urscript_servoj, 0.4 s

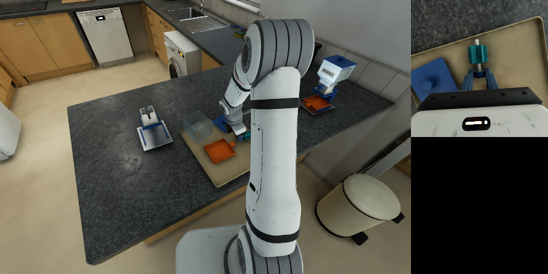R joints 1 30 116 -31 33 101, 548 -74 937, 7 -28 -96, -97 -23 -1, 26. Torso joints 539. Camera 2 142 1568, 66 -7 -74, -11 -99 0
servoj([0.0244, 0.5247, 2.0206, -0.5360, 0.5808, 1.7688])
rq_move(195)
set_torso([0.539])

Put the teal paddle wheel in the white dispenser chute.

servoj([0.0232, 0.4908, 2.0162, -0.5084, 0.6136, 1.7366])
rq_move(255)
